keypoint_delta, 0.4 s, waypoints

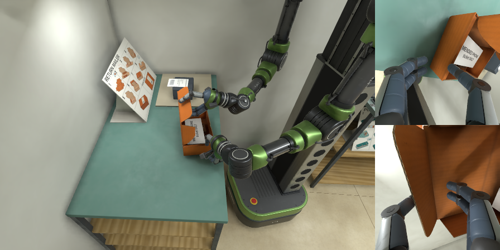R -23 591 666, -96 25 -10, 25 97 2, 43, tips 0 -34 145, 12 26 147, -12 26 147. L 83 723 536, -21 84 49, -37 -54 76, 40, tips 0 29 145, 12 -28 147, -12 -28 147. Base. Camera 1646, -1 73 69, 100 2 0

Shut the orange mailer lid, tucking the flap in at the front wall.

R498500500502505501500497500t500504501i500502500m500502500 L500507503508512485497494507t500490498i500501499m500500500 B500500500
